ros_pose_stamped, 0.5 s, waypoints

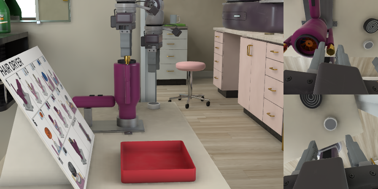R 356 -268 152, 0 0 -100, -26 -96 0, 62. L 462 -66 229, 1 -1 -100, -17 -98 1, 26. Base. Camera 499 1253 361, -6 -98 -20, -100 7 0
right_pose: {position: {x: 0.3561, y: -0.2675, z: 0.1519}, orientation: {x: -0.991, y: 0.132, z: -0.001, w: 0.001}}
right_gripper: {position: 0.0620}
left_pose: {position: {x: 0.4625, y: -0.0661, z: 0.2286}, orientation: {x: 0.996, y: -0.087, z: 0.004, w: 0.004}}
left_gripper: {position: 0.0263}
base: {forward: 0.0000, left: 0.0000, turn_left: 0.000}

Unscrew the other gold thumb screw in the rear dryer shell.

right_pose: {position: {x: 0.3561, y: -0.2676, z: 0.1519}, orientation: {x: -0.991, y: 0.132, z: 0.000, w: 0.001}}
left_pose: {position: {x: 0.4616, y: -0.0660, z: 0.2287}, orientation: {x: 0.814, y: -0.581, z: 0.000, w: 0.001}}
base: {forward: -0.0001, left: 0.0001, turn_left: 0.000}
